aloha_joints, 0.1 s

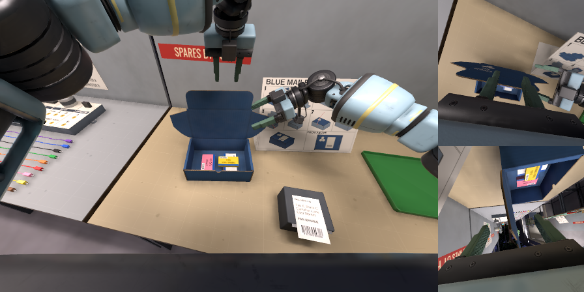R joints 106 42 -85 77 -42 59 -73, 594 -123 193, 3 85 -53, -100 -1 -7, 90. L joints 137 -2 -97 54 -80 89 -126, 605 -23 327, 29 0 -96, -2 -100 -1, 45. Torso joints 447. Base. Head 0 48. Camera 170 0 508, 67 0 -74, 0 -100 0
[2.388, -0.032, -1.692, 0.946, -1.390, 1.553, -2.194, 0.41, 1.848, 0.728, -1.489, 1.338, -0.732, 1.034, -1.281, 0.82, 0.447, 0.000, 0.000, 0.000, -0.002, 0.838]

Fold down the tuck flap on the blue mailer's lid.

[2.379, -0.072, -1.692, 0.900, -1.396, 1.547, -2.200, 0.41, 1.849, 0.725, -1.490, 1.337, -0.735, 1.031, -1.279, 0.82, 0.447, 0.000, 0.000, 0.000, -0.003, 0.838]
